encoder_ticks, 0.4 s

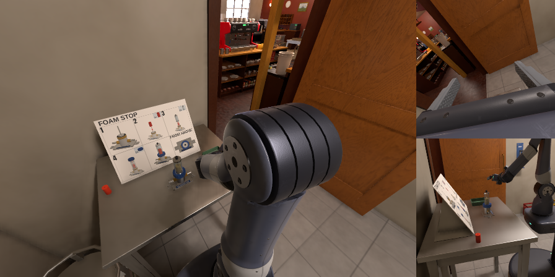R joints 5 11 124 -93 67 -32, 366 -230 171, 23 -94 -25, -95 -17 -25, 110. Torso joints 429. Camera 18 117 606, 70 -33 -63, -43 -91 0
2101,2173,3464,993,2808,1689,110,429

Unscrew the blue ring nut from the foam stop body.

2101,2159,3458,1001,2807,1666,110,403
